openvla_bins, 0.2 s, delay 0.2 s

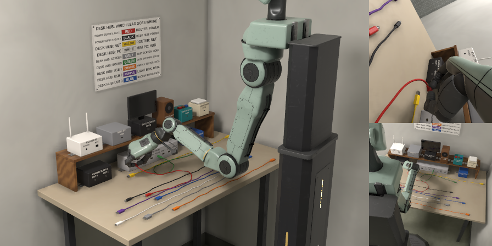R -222 189 2305, -30 65 70, -88 9 -47, 0, tips 21 44 128, 24 68 131, 8 54 75, -14 52 68. Base. Camera 1760, 0 -95 -32

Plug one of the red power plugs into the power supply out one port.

101 140 107 127 113 123 0 128 128 128 128 128 128 128 128 128 128 128 128 128 128 128
